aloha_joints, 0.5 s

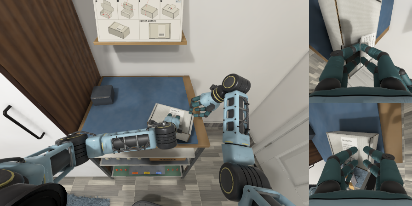R joints 37 -9 -1 78 22 -107 108, 561 -73 150, 7 46 -88, -6 -88 -47, 12, tips 18 -14 131, 19 14 131, -19 14 131, -19 -14 131. L joints 35 23 -69 111 -2 -82 -113, 495 18 113, 73 -7 -68, 68 -6 73, 0, tips 19 5 130, 19 -5 130, -19 -4 131, -19 5 130. Torso joints 748. Base. Head 14 48. Camera 130 19 647, 65 16 -74, 24 -97 0
[0.613, 0.397, -1.207, 1.940, -0.037, -1.436, -1.964, 0.00, 0.019, 0.005, 0.130, 0.019, -0.005, 0.130, -0.019, -0.004, 0.131, -0.019, 0.005, 0.130, 0.654, -0.153, -0.016, 1.362, 0.376, -1.871, 1.890, 0.11, 0.018, -0.014, 0.131, 0.019, 0.014, 0.131, -0.019, 0.014, 0.131, -0.019, -0.014, 0.131, 0.748, 0.000, 0.000, 0.000, 0.243, 0.837]

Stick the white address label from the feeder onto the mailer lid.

[0.614, 0.397, -1.207, 1.940, -0.036, -1.435, -1.965, 0.00, 0.019, -0.020, 0.114, 0.019, 0.032, 0.096, -0.019, 0.036, 0.095, -0.019, -0.033, 0.097, 0.686, -0.185, -0.186, 1.233, 0.424, -1.715, 2.018, 0.11, 0.018, -0.014, 0.131, 0.019, 0.014, 0.131, -0.019, 0.014, 0.131, -0.019, -0.014, 0.131, 0.748, 0.000, 0.000, 0.000, 0.244, 0.837]
